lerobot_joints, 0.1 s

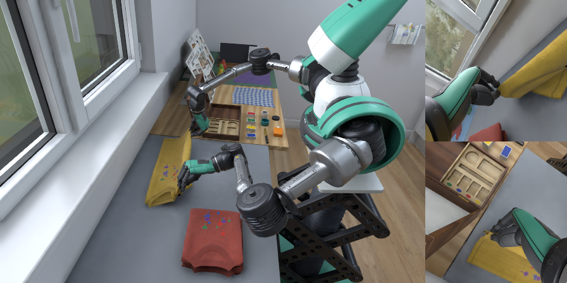R joints 92 47 -101 89 79 -85 -132, 545 -281 87, 57 -20 -79, -82 -8 -57, 0, tips 14 41 125, 22 52 126, 5 52 126, -13 47 121, -27 49 110. L joints 70 35 -98 113 -7 -95 91, 516 99 90, 45 29 -84, -87 -6 -48, 0, tips 15 -47 122, 24 -56 127, 4 -42 123, -12 -47 122, -28 -49 110. Torso joints 236. Base. Camera 356 834 783, 7 -83 -56, -99 -11 4
{"right_j1.pos": 92.1, "right_j2.pos": 46.5, "right_j3.pos": -101.0, "right_j4.pos": 88.9, "right_j5.pos": 78.8, "right_j6.pos": -84.7, "right_j7.pos": -132.3, "right_grip.pos": 0, "right_thumb_x.pos": 14.3, "right_thumb_y.pos": 40.7, "right_thumb_z.pos": 124.8, "right_index_x.pos": 22.1, "right_index_y.pos": 51.6, "right_index_z.pos": 126.1, "right_middle_x.pos": 4.9, "right_middle_y.pos": 51.7, "right_middle_z.pos": 126.1, "right_ring_x.pos": -12.5, "right_ring_y.pos": 46.8, "right_ring_z.pos": 121.1, "right_little_x.pos": -27.1, "right_little_y.pos": 49.3, "right_little_z.pos": 109.6, "left_j1.pos": 70.0, "left_j2.pos": 34.6, "left_j3.pos": -98.2, "left_j4.pos": 113.3, "left_j5.pos": -6.7, "left_j6.pos": -95.2, "left_j7.pos": 90.7, "left_grip.pos": 0, "left_thumb_x.pos": 14.6, "left_thumb_y.pos": -47.3, "left_thumb_z.pos": 121.8, "left_index_x.pos": 23.8, "left_index_y.pos": -56.1, "left_index_z.pos": 126.6, "left_middle_x.pos": 3.7, "left_middle_y.pos": -42.1, "left_middle_z.pos": 122.9, "left_ring_x.pos": -12.4, "left_ring_y.pos": -47.1, "left_ring_z.pos": 121.9, "left_little_x.pos": -27.9, "left_little_y.pos": -49.4, "left_little_z.pos": 109.6, "t1.pos": 235.6, "forward.pos": 0.0, "left.pos": 0.0, "turn_left.pos": 0.0}

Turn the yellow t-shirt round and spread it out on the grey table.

{"right_j1.pos": 92.2, "right_j2.pos": 47.0, "right_j3.pos": -101.1, "right_j4.pos": 89.7, "right_j5.pos": 78.7, "right_j6.pos": -84.7, "right_j7.pos": -132.4, "right_grip.pos": 0, "right_thumb_x.pos": 20.0, "right_thumb_y.pos": 77.1, "right_thumb_z.pos": 105.3, "right_index_x.pos": 18.6, "right_index_y.pos": 30.0, "right_index_z.pos": 115.8, "right_middle_x.pos": 4.8, "right_middle_y.pos": 40.8, "right_middle_z.pos": 119.9, "right_ring_x.pos": -12.5, "right_ring_y.pos": 46.6, "right_ring_z.pos": 121.1, "right_little_x.pos": -27.0, "right_little_y.pos": 49.3, "right_little_z.pos": 109.6, "left_j1.pos": 69.7, "left_j2.pos": 34.5, "left_j3.pos": -98.0, "left_j4.pos": 113.7, "left_j5.pos": -6.7, "left_j6.pos": -96.1, "left_j7.pos": 90.7, "left_grip.pos": 0, "left_thumb_x.pos": 19.0, "left_thumb_y.pos": -73.1, "left_thumb_z.pos": 107.1, "left_index_x.pos": 19.0, "left_index_y.pos": -33.3, "left_index_z.pos": 116.0, "left_middle_x.pos": 4.9, "left_middle_y.pos": -36.8, "left_middle_z.pos": 119.2, "left_ring_x.pos": -12.4, "left_ring_y.pos": -47.0, "left_ring_z.pos": 121.9, "left_little_x.pos": -27.9, "left_little_y.pos": -49.4, "left_little_z.pos": 109.6, "t1.pos": 235.6, "forward.pos": -0.2, "left.pos": 0.0, "turn_left.pos": 0.0}
